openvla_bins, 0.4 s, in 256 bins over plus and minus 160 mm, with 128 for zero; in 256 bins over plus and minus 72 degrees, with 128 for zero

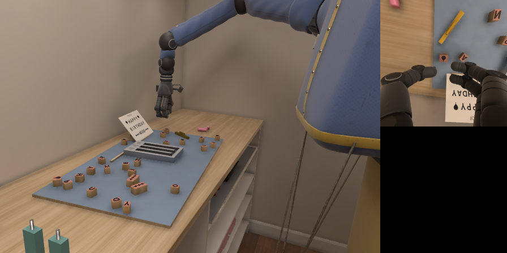R -124 -51 1437, -5 96 27, -27 25 -93, 27, tips 0 -26 159, 15 24 160, -15 24 160. Base. Camera 455, 5 -96 -28

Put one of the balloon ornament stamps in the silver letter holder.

129 136 131 128 128 128 45 128 128 128 128 128 128 128 128 128 128 128 128
